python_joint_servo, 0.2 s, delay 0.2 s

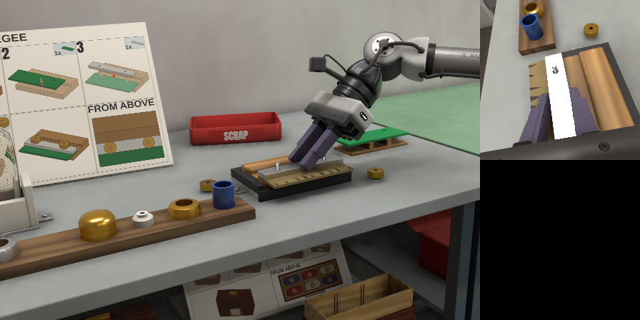R joints 47 70 -91 104 -73 63 -55, 683 221 850, -17 72 -67, 97 23 0, 25. Torso joints 629. Base. Camera -120 494 1128, 93 -20 -31, -22 -97 -5
arm.servo_j([0.818, 1.219, -1.582, 1.821, -1.269, 1.098, -0.955])
arm.gripper.move(0.025)
torso.move(0.629)
base.move(0.000, 0.000, 0.000)

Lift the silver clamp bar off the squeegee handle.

arm.servo_j([0.817, 1.232, -1.567, 1.830, -1.259, 1.105, -0.941])
arm.gripper.move(0.014)
